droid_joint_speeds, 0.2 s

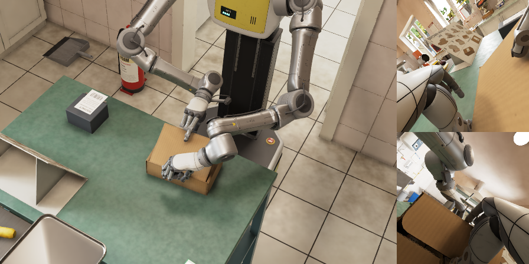R joints 64 26 -100 106 -19 -96 114, 624 36 936, 68 2 -73, 73 2 68, 45, tips 12 9 134, 16 93 136, 7 47 80, -11 43 72. L joints 51 26 -37 73 72 -53 -27, 781 54 896, 13 -22 -97, -48 84 -26, 30, tips 13 -19 134, 16 -83 135, 7 -47 81, -11 -43 71. Torso joints 752. Base. Camera 1736 526 2362, -61 -25 -75, -43 90 5

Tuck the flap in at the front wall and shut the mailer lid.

[0.01, 0.03, 0.06, 0.07, 0.16, 0.04, -0.08, 0.59, -0.004, -0.011, 0.003, 0.000, -0.017, 0.000, 0.000, 0.000, 0.000, 0.000, 0.000, 0.000, 0.00, 0.00, 0.00, 0.00, 0.00, 0.00, 0.00, 0.70, 0.000, 0.000, 0.000, 0.000, 0.000, 0.000, 0.000, 0.000, 0.000, 0.000, 0.000, 0.000, 0.000, 0.000, 0.000, 0.00]
